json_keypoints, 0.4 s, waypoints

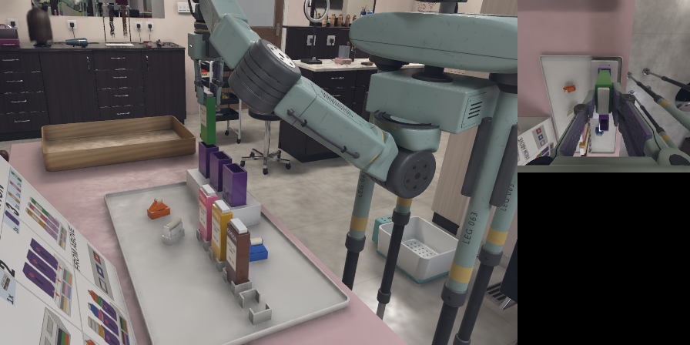R 399 -439 1116, 0 0 -100, -97 26 0, 24. Base. Camera 978 371 1343, -63 -67 -40, -74 67 5
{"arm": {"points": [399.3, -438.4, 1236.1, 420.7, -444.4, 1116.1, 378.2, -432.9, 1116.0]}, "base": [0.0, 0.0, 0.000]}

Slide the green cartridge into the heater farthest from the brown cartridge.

{"arm": {"points": [400.9, -437.0, 1194.3, 418.3, -442.1, 1074.3, 383.8, -432.5, 1074.3]}, "base": [0.0, 0.1, 0.000]}
